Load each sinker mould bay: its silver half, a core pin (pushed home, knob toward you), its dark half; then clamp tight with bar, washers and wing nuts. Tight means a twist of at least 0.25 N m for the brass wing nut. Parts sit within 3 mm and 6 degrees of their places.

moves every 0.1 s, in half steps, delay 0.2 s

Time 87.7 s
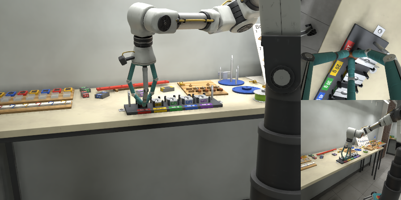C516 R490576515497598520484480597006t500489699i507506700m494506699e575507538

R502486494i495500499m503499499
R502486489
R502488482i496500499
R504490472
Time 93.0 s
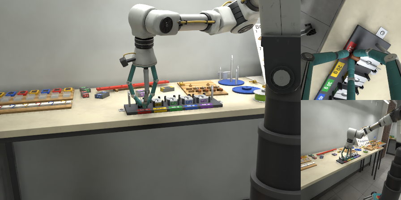C516 R490578514496598520482479596010t500489699i510507701m490506700e576508538

R500500500m506495498
R499500504m509493497
Rm513490496
Rm516491495
R500500500i492499498m518493495
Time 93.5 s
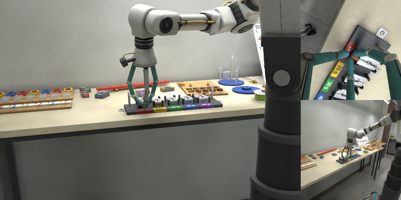C516 R490578515496598520482479596008t500489699i511505700m492502700e576508538

Rm518496494
hold
Rm495507501
Rm488507504
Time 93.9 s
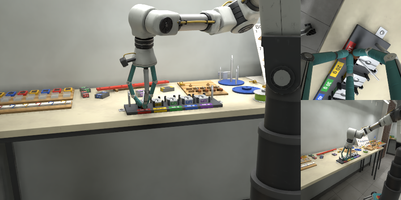C516 R490578515496598520482479596007t500488700i507507700m506497696e576508538

Rm488507504
Ri499496500
Ri500497500
Rm496506502
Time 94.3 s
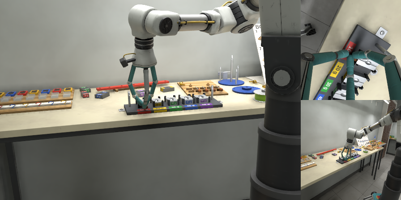C516 R490578515496598520482479596003t500489699i506505700m496501698e576508538

Rm494508503
Rm493510504
R500498500m492512505
Rm491513505
Rm491513505
Rm491513504
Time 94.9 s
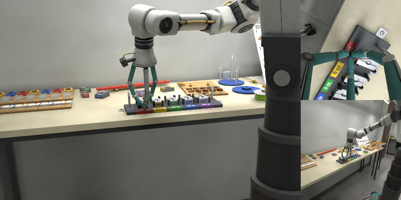C516 R490578514496598520482479596004t500489699i506504700m495503699e576508538

Rm491512504
R502502504501502498500
hold
Rm491511503
hold
Rm491510503
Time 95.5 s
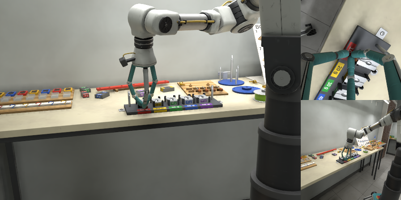C516 R490578514496598520482480596004t500489699i506504700m495504700e576508538

hold
Rm491509504
Rm492508504
Rm492507505
Rm493507505
R502502501m493506505
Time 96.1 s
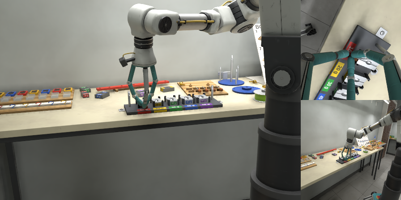C516 R490578514496598520482479596004t500489699i506504700m494504699e576508538

R501502498
R502504497
Rm492507502
R503504495m493506501
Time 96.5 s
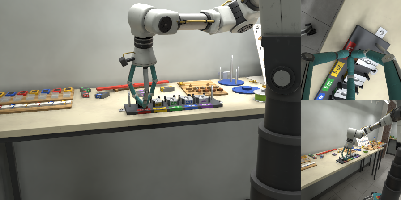C516 R490577514496598520482479596004t500489699i506504700m494504701e575508538

Rm493506500
R502502494m494505500
Rm496504501
Rm498502502
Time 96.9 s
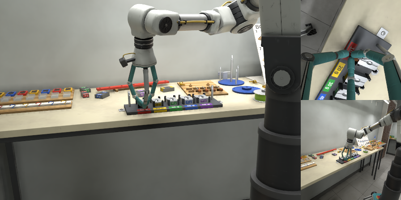C516 R490578514496598520482479596005t500489699i506503700m492505699e575508537

Rm501499503
Rm503497503
Rm504496502
R501498498
